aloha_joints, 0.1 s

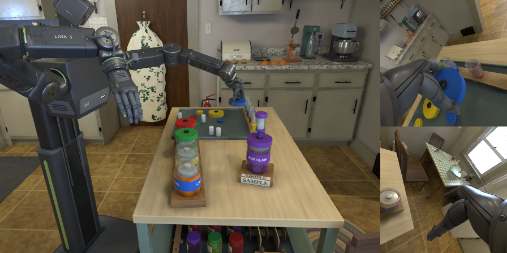R joints 157 54 -140 118 86 -82 88, 478 -308 1185, 0 0 -100, 79 -62 0, 81, tips 13 -10 103, 18 89 104, 3 90 105, -11 90 102, -24 88 86. L joints 99 40 -121 54 72 -71 90, 652 461 989, 0 0 -100, -35 -94 0, 81, tips 12 11 103, 18 -88 104, 3 -87 105, -11 -84 102, -23 -81 89. Torso joints 746. Base. Camera 860 -936 1447, -30 87 -39, 95 31 -2
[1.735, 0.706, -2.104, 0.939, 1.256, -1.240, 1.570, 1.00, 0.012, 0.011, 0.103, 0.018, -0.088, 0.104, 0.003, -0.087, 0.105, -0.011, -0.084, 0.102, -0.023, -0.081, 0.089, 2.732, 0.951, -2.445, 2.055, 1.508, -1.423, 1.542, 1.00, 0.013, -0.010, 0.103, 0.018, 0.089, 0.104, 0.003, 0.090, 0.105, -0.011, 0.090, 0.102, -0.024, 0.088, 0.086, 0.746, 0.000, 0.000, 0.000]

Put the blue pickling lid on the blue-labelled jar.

[1.807, 0.715, -2.088, 0.952, 1.270, -1.308, 1.521, 0.88, 0.012, -0.002, 0.107, 0.018, -0.081, 0.107, 0.003, -0.082, 0.105, -0.011, -0.082, 0.102, -0.023, -0.081, 0.090, 2.731, 0.951, -2.445, 2.055, 1.507, -1.422, 1.542, 1.00, 0.013, -0.010, 0.103, 0.018, 0.089, 0.104, 0.003, 0.090, 0.105, -0.011, 0.090, 0.102, -0.024, 0.088, 0.086, 0.746, 0.000, 0.000, 0.000]
